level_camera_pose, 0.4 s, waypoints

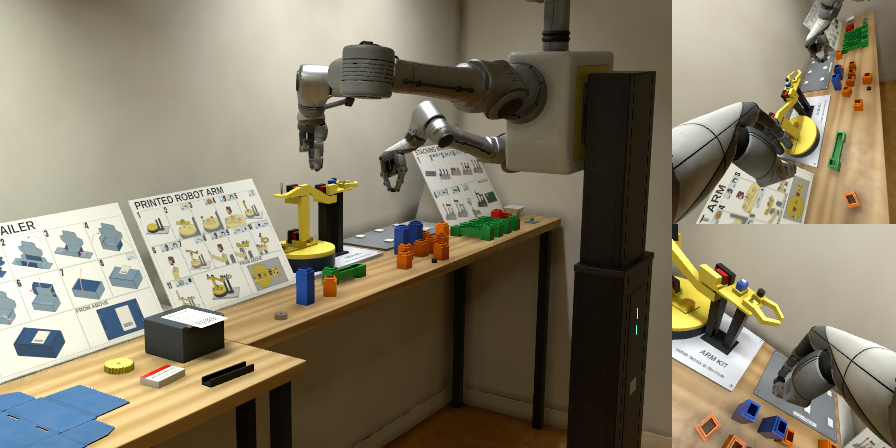R 166 401 2565, 2 100 1, -80 0 60, 3, tips 16 37 134, 17 63 136, 7 49 68, -11 46 60. L -48 282 2168, 0 100 0, 12 0 -99, 20, tips 16 -32 134, 25 -68 135, 7 -69 135, -11 -44 71. Base. Camera 604, 0 20 98, 100 0 0
R542600891502600501420500560003t500500500i500500500m500500500r500500500 L488571792500600500512500401020t500500500i500500500m500500500r500500500 B500500500

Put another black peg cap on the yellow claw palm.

R518587884500600501405500530000t502518494i503482493r500499501 Lt500501500r500500499
